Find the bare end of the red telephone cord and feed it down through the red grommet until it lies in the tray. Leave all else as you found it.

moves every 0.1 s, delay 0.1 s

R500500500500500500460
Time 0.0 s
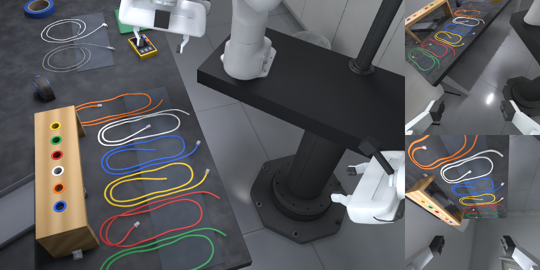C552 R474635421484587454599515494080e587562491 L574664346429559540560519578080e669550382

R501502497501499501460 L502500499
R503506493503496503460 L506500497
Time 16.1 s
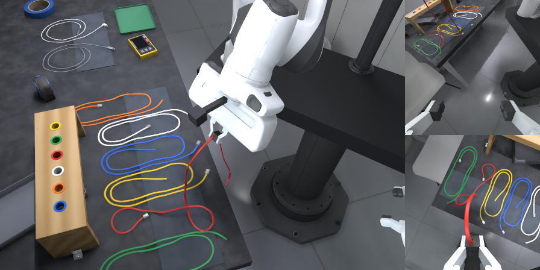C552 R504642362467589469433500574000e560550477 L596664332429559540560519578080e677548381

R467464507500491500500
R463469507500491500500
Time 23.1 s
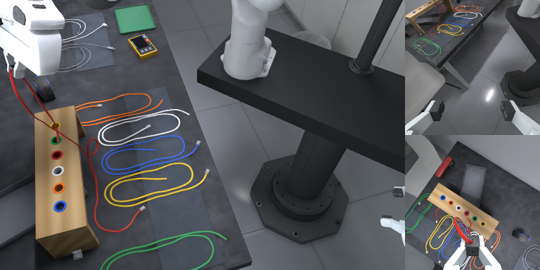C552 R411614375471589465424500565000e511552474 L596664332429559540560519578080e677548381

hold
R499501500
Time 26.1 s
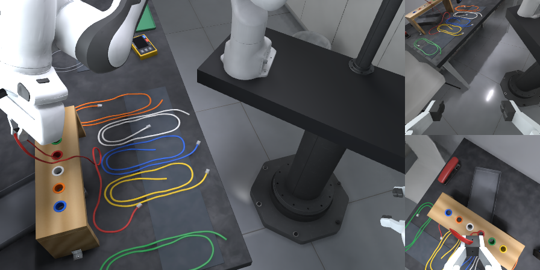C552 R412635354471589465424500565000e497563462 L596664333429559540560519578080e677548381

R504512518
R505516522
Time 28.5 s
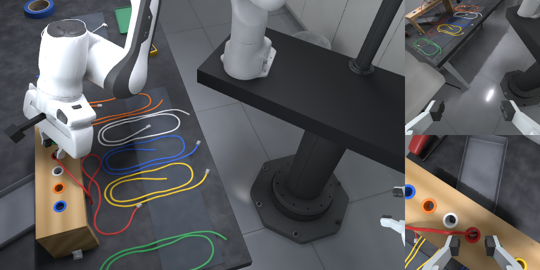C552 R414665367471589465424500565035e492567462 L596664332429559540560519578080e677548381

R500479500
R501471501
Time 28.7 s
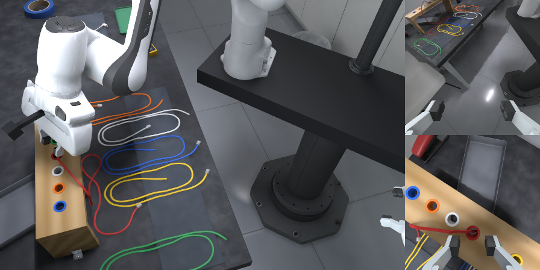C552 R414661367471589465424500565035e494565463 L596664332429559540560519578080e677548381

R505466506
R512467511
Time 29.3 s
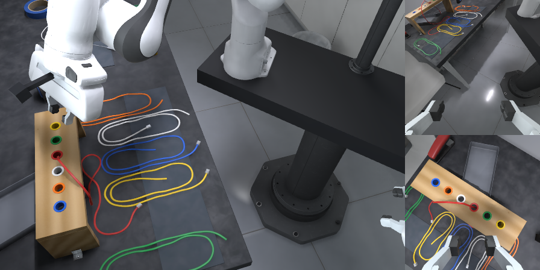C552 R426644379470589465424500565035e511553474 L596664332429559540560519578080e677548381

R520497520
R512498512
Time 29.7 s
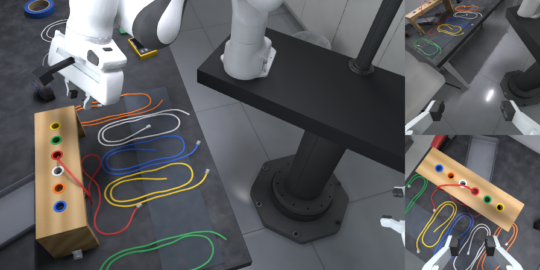C552 R432643385470589465424500565035e518549476 L596664333429559540560519578080e677548381

hold
hold
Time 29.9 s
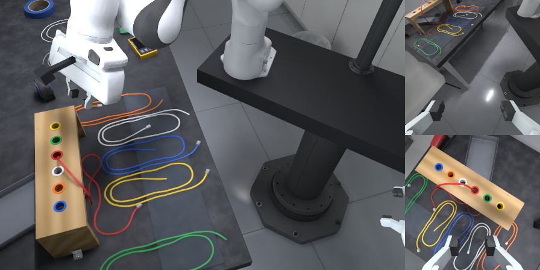C552 R432643385470589465424500565035e518549476 L596664333429559540560519578080e677548381

hold
hold
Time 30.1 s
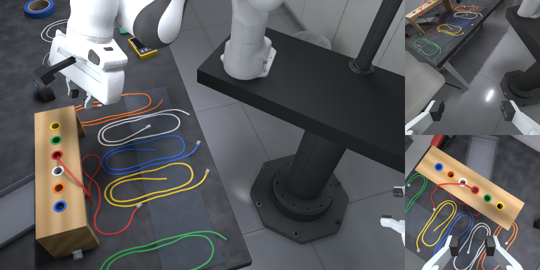C552 R432643385470589465424500565035e518549476 L596664333429559540560519578080e677548381

hold
hold
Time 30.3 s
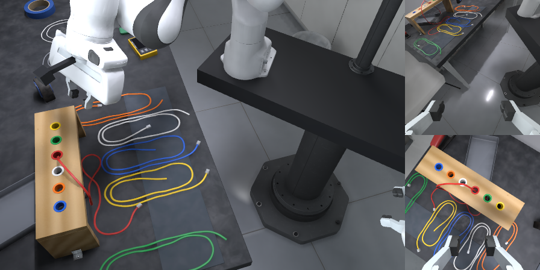C552 R432643385471589465424500565035e518549476 L596664333429559540560519578080e677548381

hold
hold
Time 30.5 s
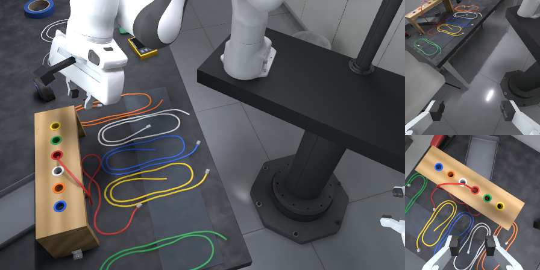C552 R432643385471589465424500565035e518549476 L596664333429559540560519578080e677548381

done
